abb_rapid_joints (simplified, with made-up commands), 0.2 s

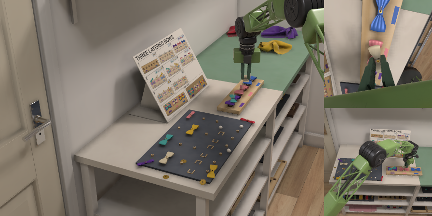R joints 21 51 68 0 61 20, 986 -351 85, 0 0 -100, -65 -76 0, 15. Torso joints 533. Base. Camera -325 1056 910, 72 -52 -45, -60 -80 -3
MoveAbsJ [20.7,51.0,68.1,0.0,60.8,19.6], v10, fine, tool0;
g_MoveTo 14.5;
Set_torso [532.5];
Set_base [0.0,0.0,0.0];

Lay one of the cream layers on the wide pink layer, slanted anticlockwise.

MoveAbsJ [20.8,51.2,68.1,-0.1,60.6,19.6], v20, fine, tool0;
g_MoveTo 0.4;
Set_base [0.0,-0.1,0.0];
